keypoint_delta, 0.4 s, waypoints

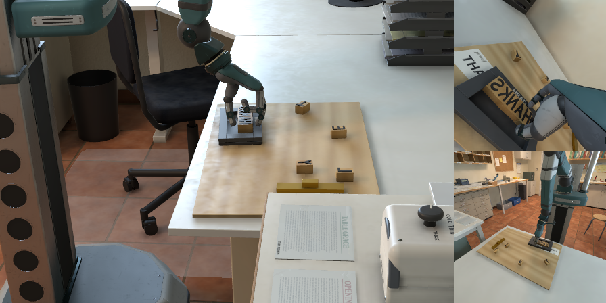R 13 688 1605, -3 99 -16, 100 3 -3, 27, tips 15 18 125, 15 76 126, 6 44 73. Base. Camera 732, -2 43 90, 100 4 0

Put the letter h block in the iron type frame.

R501494500494500501502500499t500500500i501504500m500500502 B500500500
